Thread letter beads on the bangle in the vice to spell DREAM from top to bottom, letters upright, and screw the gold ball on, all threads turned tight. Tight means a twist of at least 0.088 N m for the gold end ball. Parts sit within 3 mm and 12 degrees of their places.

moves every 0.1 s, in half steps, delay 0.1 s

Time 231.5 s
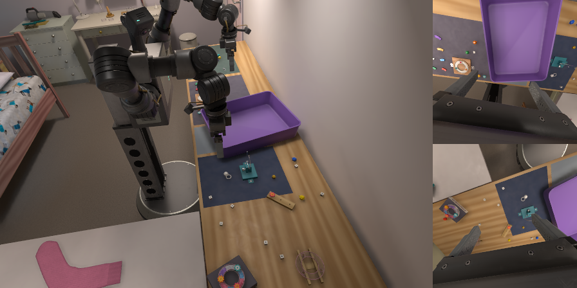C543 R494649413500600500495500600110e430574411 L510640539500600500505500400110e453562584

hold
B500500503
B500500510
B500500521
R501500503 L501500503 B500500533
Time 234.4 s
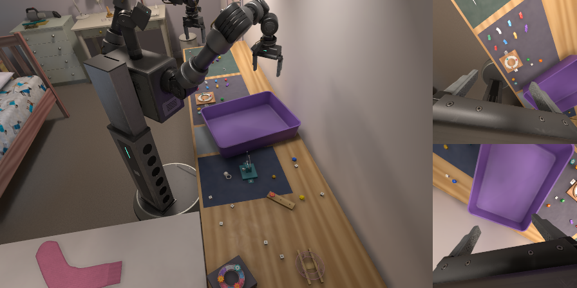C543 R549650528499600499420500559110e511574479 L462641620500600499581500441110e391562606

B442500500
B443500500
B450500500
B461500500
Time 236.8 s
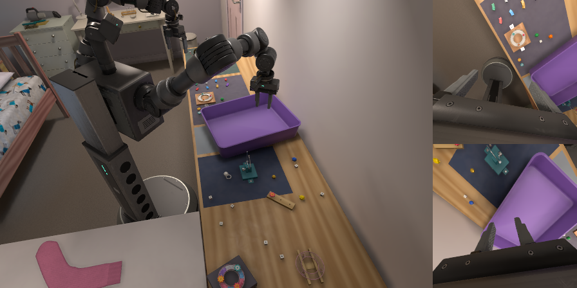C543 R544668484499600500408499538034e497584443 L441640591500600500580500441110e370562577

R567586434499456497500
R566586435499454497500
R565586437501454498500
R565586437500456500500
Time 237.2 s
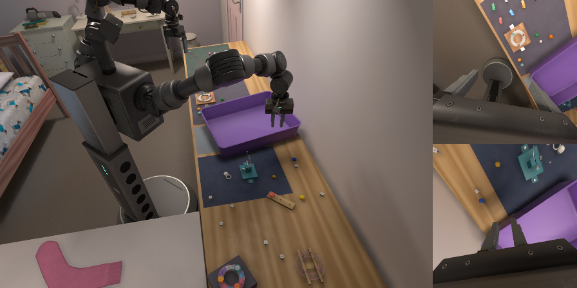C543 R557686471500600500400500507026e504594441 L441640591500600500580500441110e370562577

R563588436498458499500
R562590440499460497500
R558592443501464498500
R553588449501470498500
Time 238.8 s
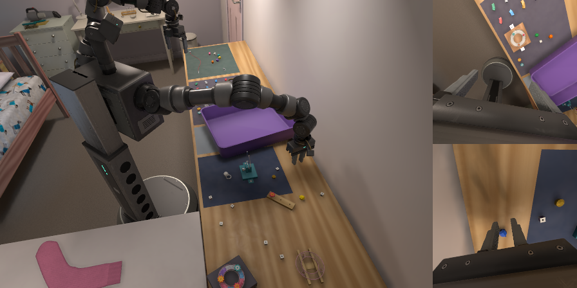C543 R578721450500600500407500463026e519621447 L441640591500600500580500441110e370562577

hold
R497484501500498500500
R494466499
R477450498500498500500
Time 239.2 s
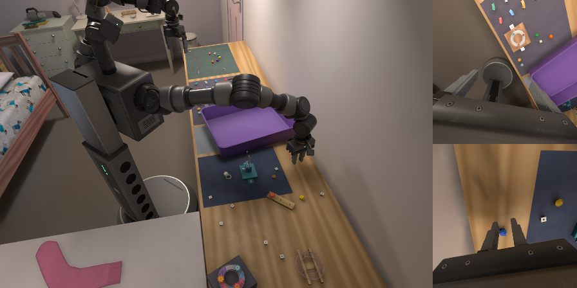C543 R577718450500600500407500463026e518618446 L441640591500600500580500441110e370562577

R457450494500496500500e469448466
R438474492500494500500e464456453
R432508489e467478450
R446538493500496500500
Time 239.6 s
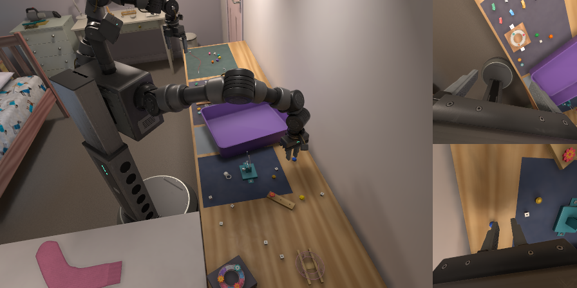C543 R568712449500600500408500460026e513611440 L441640592500600500580500441110e370562577

R467550496
R484540497
R496522500
R498508499
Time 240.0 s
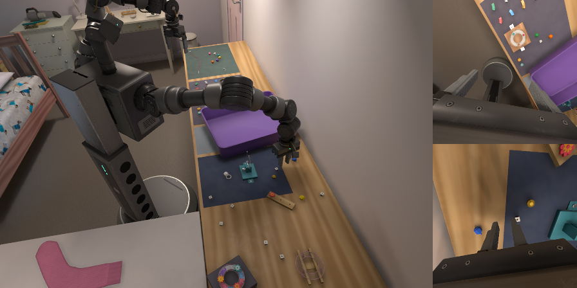C543 R562720448500600500409500459026e511613434 L441640591500600500580500441110e370562577

hold
hold
hold
hold
R497482501
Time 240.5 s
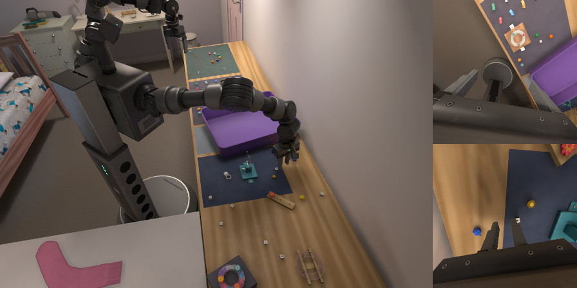C543 R562721448500600500409500459026e511614434 L441640591500600500580500441110e370562577

R493468501
R481464498
R469476497499500502500
R467504496
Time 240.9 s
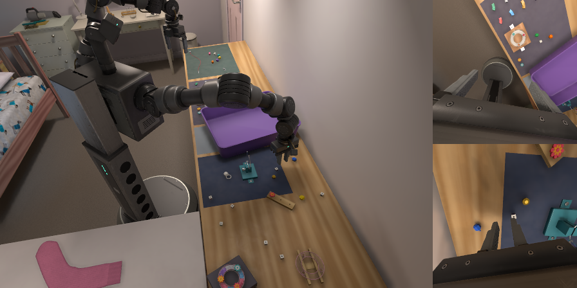C543 R558715448500600500409500459026e508609432 L441640591500600500580500441110e370562577

R471532496
R484536497
R494522499
hold
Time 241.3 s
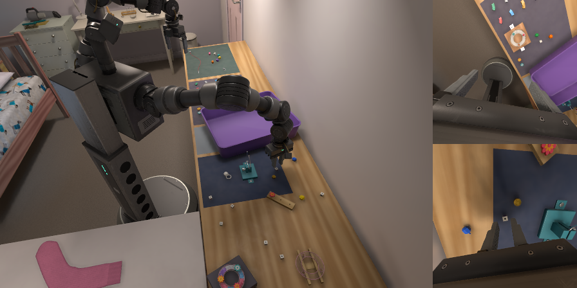C543 R554721447500600500409500459026e508611431 L441640591500600500580500441110e370562577

R497500501
hold
hold
hold
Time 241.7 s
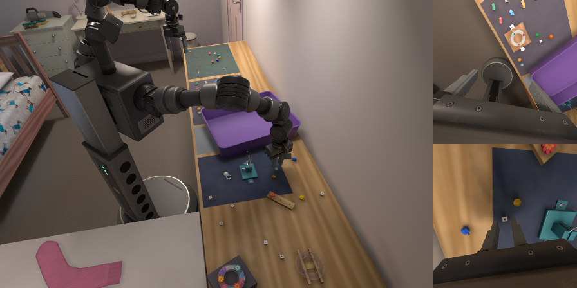C543 R554721448500600500409500459026e508611430 L441640591500600500580500441110e370562577

R500512500500502500500
R500524500
R497532501
R500530500
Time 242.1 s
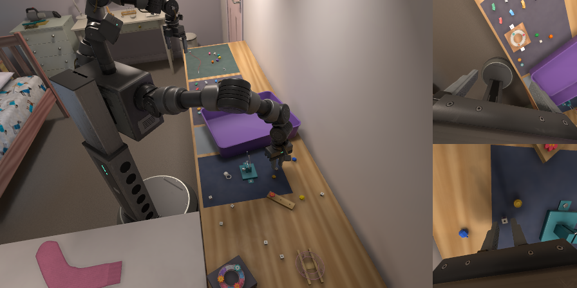C543 R554725448499600500408499460026e509614430 L441640591500600500580500441110e370562577

R500524500
R500514500
R499506502
hold
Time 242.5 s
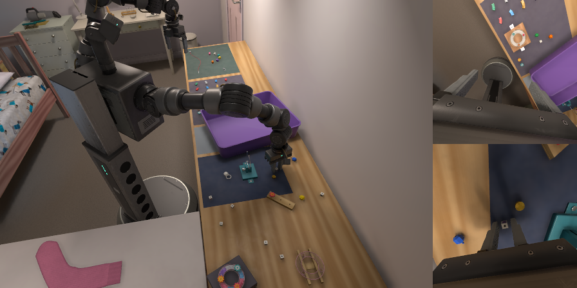C543 R554729447500600500408500460026e510617430 L441640591500600500580500441110e370562577

hold
R500500500501500498482
hold
hold
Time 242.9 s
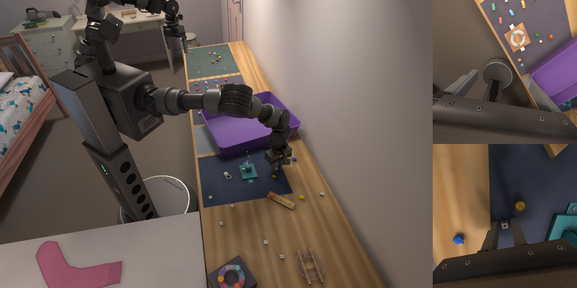C543 R554729448500600500408500460020e510617430 L441640591500600500580500441110e370562577

hold
hold
hold
R498482499500502500500
R494460499500504500500
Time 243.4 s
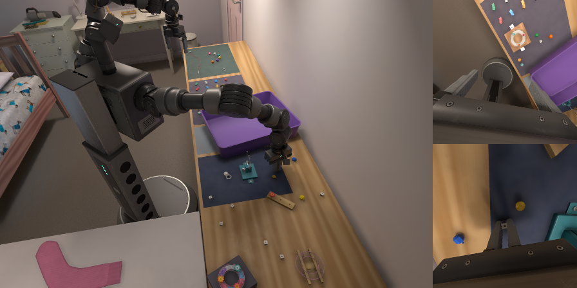C543 R554729448500600500408500460011e510617430 L441640591500600500580500441110e370562577

R477430503500508500500
R455408508499514502500
R433398512499518502500
R417404513500522500500
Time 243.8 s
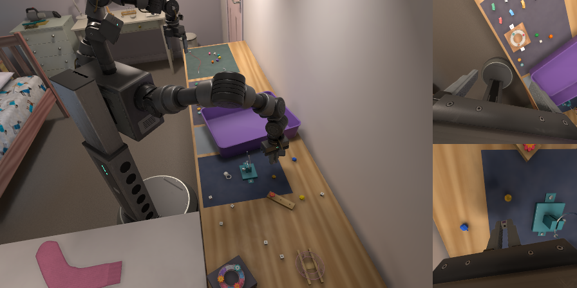C543 R546711449500600500405500468011e501601428 L441640591500600500580500441110e370562577

R406416515500522500500
R401428515501520503500e424428484
R411446513501516503500
R429464512501510503500
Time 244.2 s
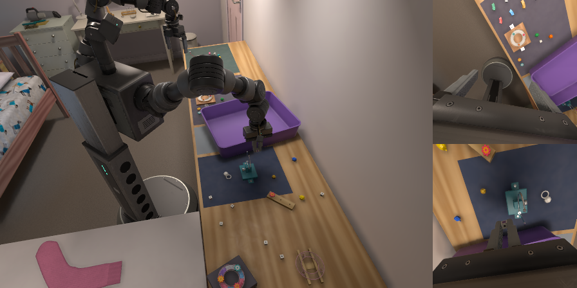C543 R529697451501600500402501481011e489590424 L441640591500600500580500441110e370562577

R457482509
R478494505
hold
R497500501
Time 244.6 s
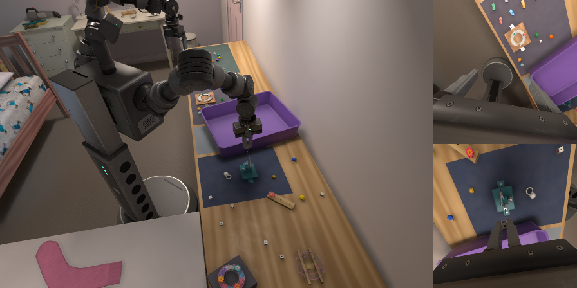C543 R521694453500600500401500484011e482585423 L441640591500600500580500441110e370562577

hold
hold
hold
hold
R499504497500502500500
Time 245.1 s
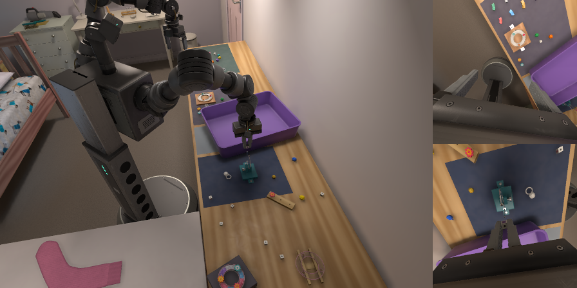C543 R521693453500600500401500484011e481584423 L441640591500600500580500441110e370562577

R500508496500504500500
R500514496
R500516496500502500500
R499518497
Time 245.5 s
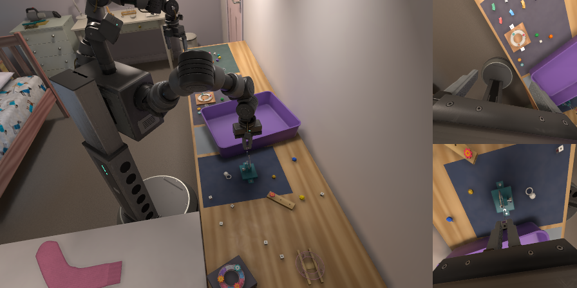C543 R521695452500600500401500485011e482585422 L441640591500600500580500441110e370562577

R498518499
R497516501
R500518500
R500536500
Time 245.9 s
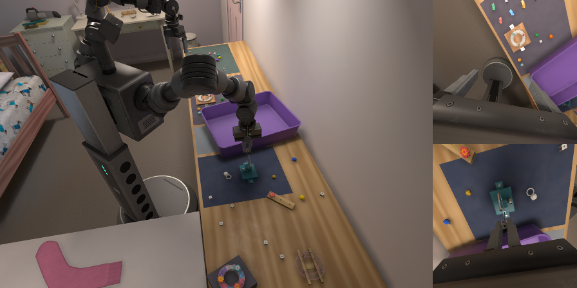C543 R521699452500600500401500486011e484588421 L441640591500600500580500441110e370562577

R500558500
R500570500
R500566500
R500544500
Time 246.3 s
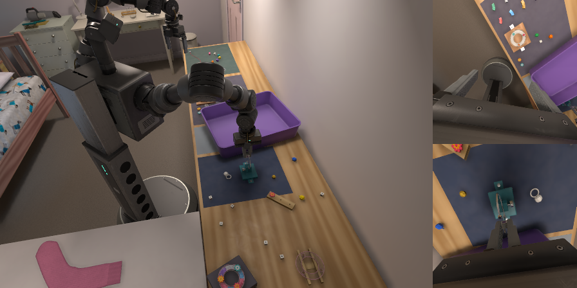C543 R521709452500600500401500486011e490595420 L441640591500600500580500441110e370562577

R500520500499502497514
hold
R498502499500500500500
R500500500
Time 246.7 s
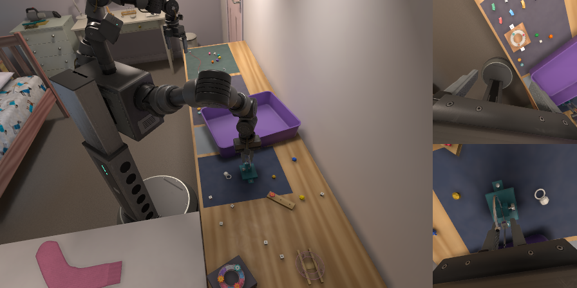C543 R521715452501600500401501487025e493599420 L441640591500600500580500441110e370562577

hold
hold
hold
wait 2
R500482500
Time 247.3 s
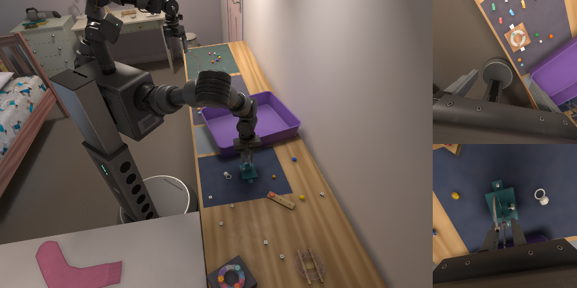C543 R521715452500600500401500486025e493599420 L441640591500600500580500441110e370562577

R500462500
R498434499
R496414498
R493416492500502500500
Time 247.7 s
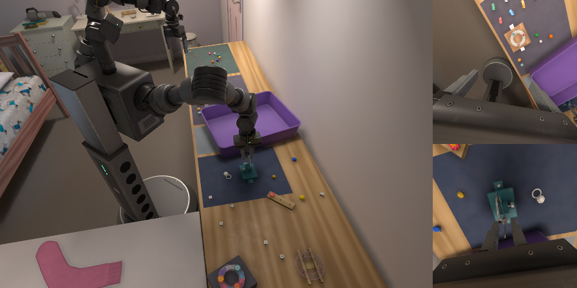C543 R521708452500600500401500486025e489594420 L441640591500600500580500441110e370562577

R488432477500504500500
R476456446500506500500
R462474413500508500500
R451492393500510500500
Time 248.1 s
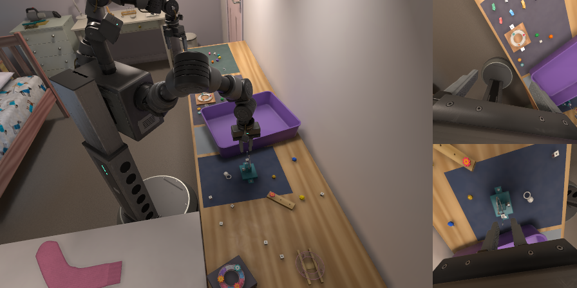C543 R519694447501600500401501489025e477584419 L441640592500600500580500441110e370562577

R448506387500512500500e429496464
R448518387499514502500
R449526388499514502500
R449532388500514500500
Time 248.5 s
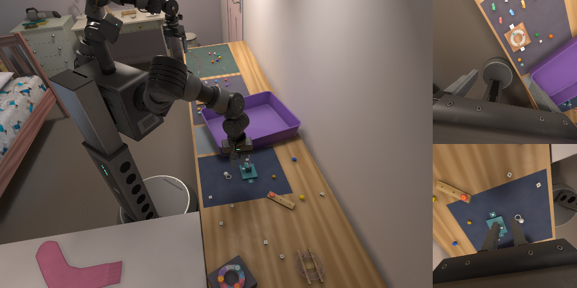C543 R507695421500600500400500498025e459584409 L441640591500600500580500441110e370562577

R451538388498514499500
R451544393498514499500
R453550396497514501500
R457560404499512502500
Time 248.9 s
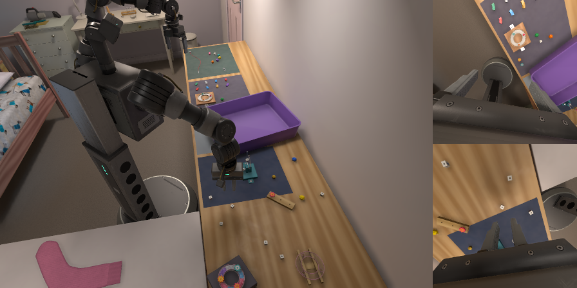C543 R498702401501600500400501507025e451589403 L441640591500600500580500441110e370562577

R462568417499510502500
R475568443498506499500
R484560467498504499500
R493540486
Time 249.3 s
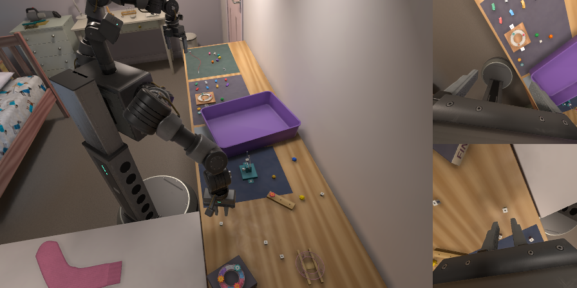C543 R490717383500600500401500515025e448602394 L441640591500600500580500441110e370562577

R499520497
R500506500
R500502500
R500500500
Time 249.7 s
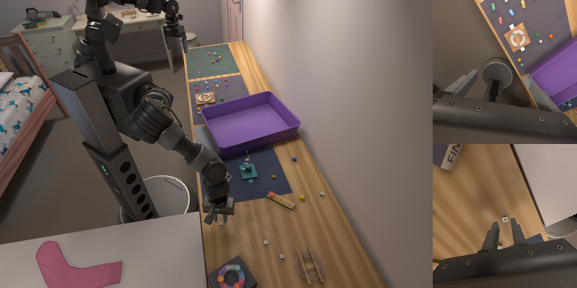C543 R489721382500600500401500515025e449604393 L441640592500600500580500441110e370562577

hold
hold
R499510502
R499522502
R499528502
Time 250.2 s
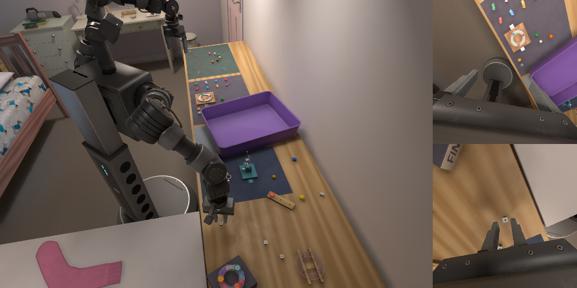C543 R489723382500600500401500515025e450605393 L441640592500600500580500441110e370562577

R500528500
R500522500
R498514499
R500506500
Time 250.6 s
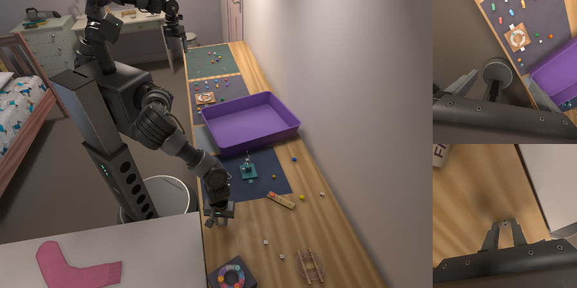C543 R489728382500600500401500515025e451608392 L441640591500600500580500441110e370562577

hold
hold
R500500500500500500483
hold
hold
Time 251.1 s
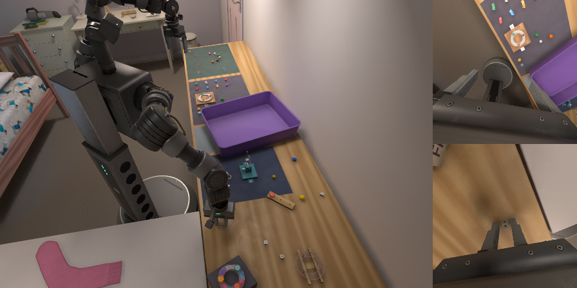C543 R489728382500600500401500515025e451609391 L441640591500600500580500441110e370562577

hold
hold
hold
R497500501500500500496
hold
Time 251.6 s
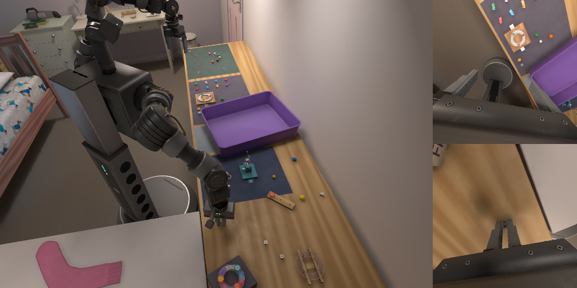C543 R489729382500600500401500515011e451609391 L441640591500600500580500441110e370562577

R500500500
hold
hold
hold
R499482502
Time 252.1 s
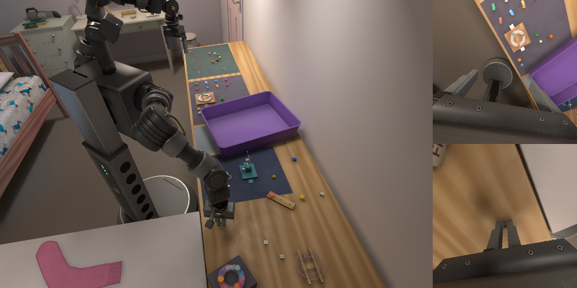C543 R489729382500600500401500515011e451609391 L441640591500600500580500441110e370562577

R500462504500498500500
R508432521500496500500
R518412543500492500500
R529410568500490500500
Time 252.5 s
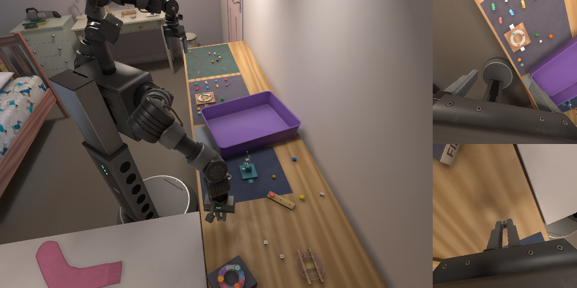C543 R491719385500600500401500513011e450603394 L441640591500600500580500441110e370562577

R540420588500488500500
R546434602502486501500
R550446608502486501500
R550458610502486501500
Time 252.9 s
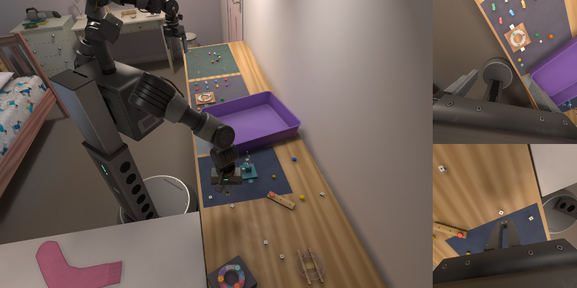C543 R499703403500600499400500504011e453590403 L441640592500600500580500441110e370562577

R552464615502484501500
R551470617502484501500
R553476618501486498500
R552482615501488498500
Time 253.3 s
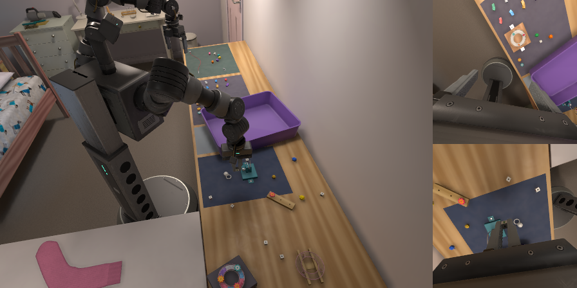C543 R510696427500600500400499493011e463584411 L441640591500600500580500441110e370562577

R550486610500490500500
R542492593502492501500
R533496569
R520498544503498499500
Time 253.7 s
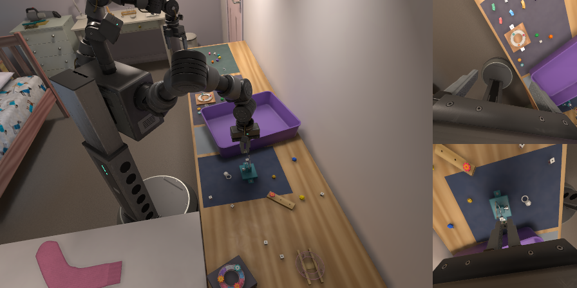C543 R520693449499600500401499487011e479584421 L441640592500600500580500441110e370562577

R510498522
R503500508
hold
hold
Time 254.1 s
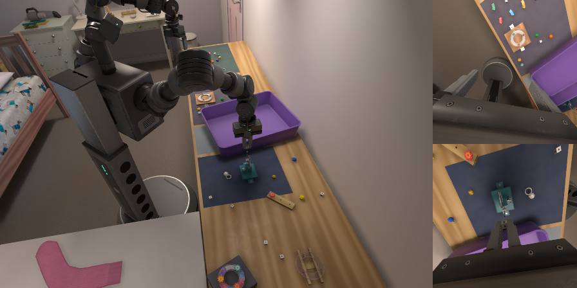C543 R521693452500600500401500486011e481585422 L441640591500600500580500441110e370562577

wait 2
R499510497
R499520497
R501524498
R501520498
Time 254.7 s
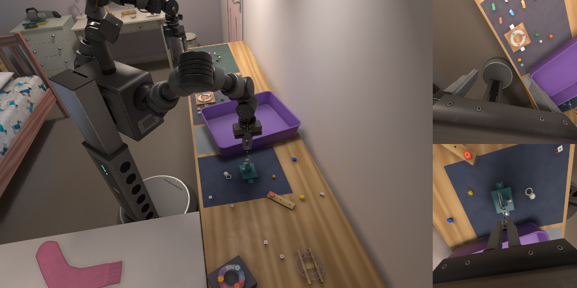C543 R521695452500600500401500486011e482586422 L441640591500600500580500441110e370562577

R500518500
R499518502
R499530502
R500546500
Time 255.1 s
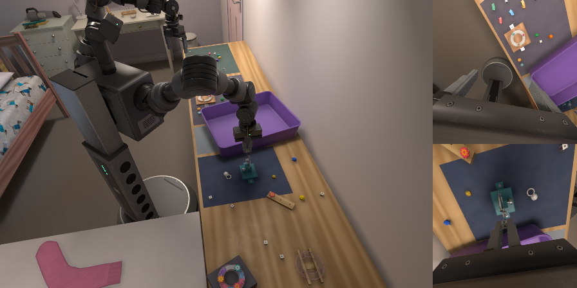C543 R521699452500600500401500486011e484588421 L441640591500600500580500441110e370562577

R501554498
R500552500
R500534500
R500516500498500499515
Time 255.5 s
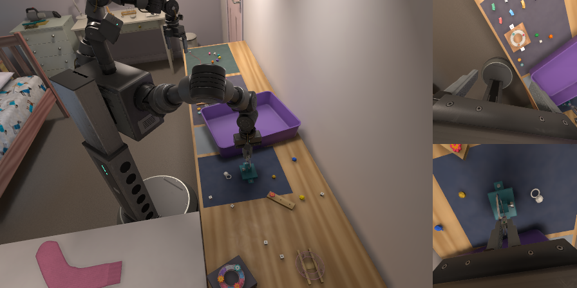C543 R521710452500600500401500486011e490595420 L441640591500600500580500441110e370562577

hold
hold
R500500500
hold
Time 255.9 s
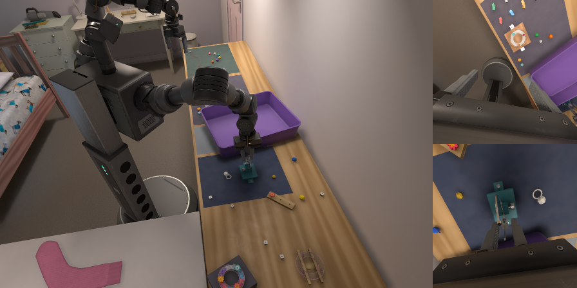C543 R521712452500600499401500486026e491597420 L441640592500600500580500441110e370562577

hold
R498482499
R498460499
R500432500500496500500
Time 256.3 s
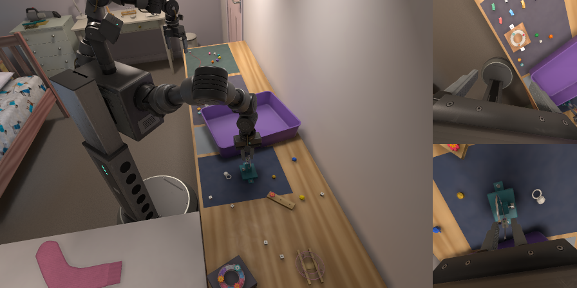C543 R521710451500600500401500486026e491596420 L441640591500600500580500441110e370562577

R500418496500492500500
R504426471498486499500
R512446440496480498500
R519470403496468500500
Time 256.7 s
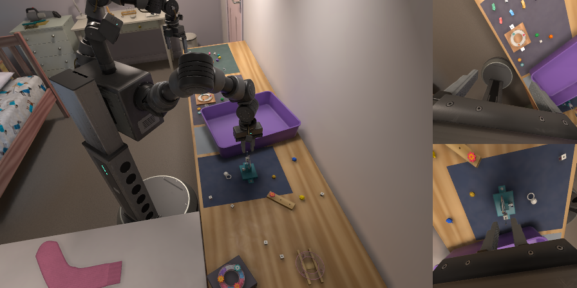C543 R522695448501600499402500479026e482586421 L441640592500600500580500441110e370562577

R524486377494458499500
R527500365493450497500
R528506364492444494500
R527512365490438493500
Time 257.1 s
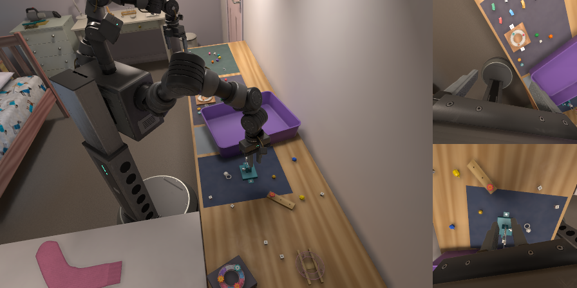C543 R527692423503600495413500450026e475584418 L441640591500600500580500441110e370562577

R528516364491436491500
R529522366491434491500
R531526367491434490500
R529530371494436489500
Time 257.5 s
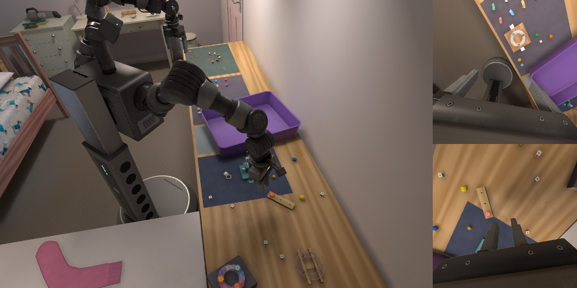C543 R533696395511599493444500417026e474588413 L441640591500600500580500441110e370562577

R529536371494438489500
R529540373496440489500
R529546377496444489500
R527556381498450490500
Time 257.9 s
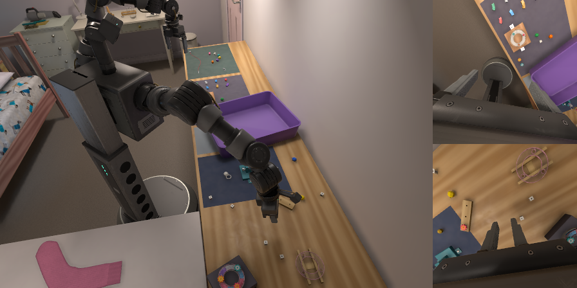C543 R538703369520598497484501401026e476600406 L441640591500600500580500441110e370562577

R524564392500458491500
R519566423499468493500
R513562456498478495500
R507542484499488497500
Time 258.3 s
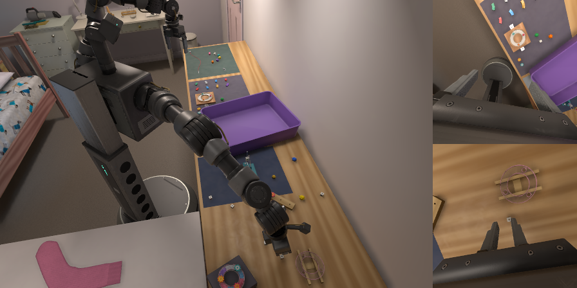C543 R543717348525597504513501401026e482629398 L441640591500600500580500441110e370562577

R505522498
R502508501498500499500
hold
hold
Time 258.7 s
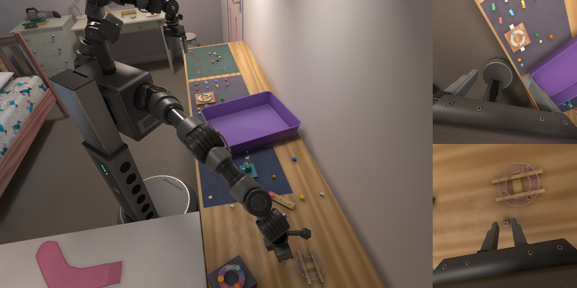C543 R543720348526597504515500401026e483632398 L441640592500600500580500441110e370562577

hold
hold
R499510502
R499522502500502500500
R499532502
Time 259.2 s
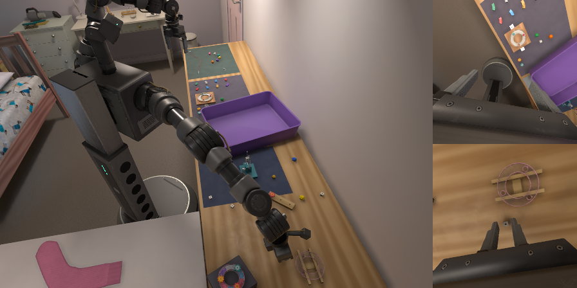C543 R543721348526597504515500401026e483633398 L441640591500600500580500441110e370562577

R500532500
R498524499
R498514499
hold
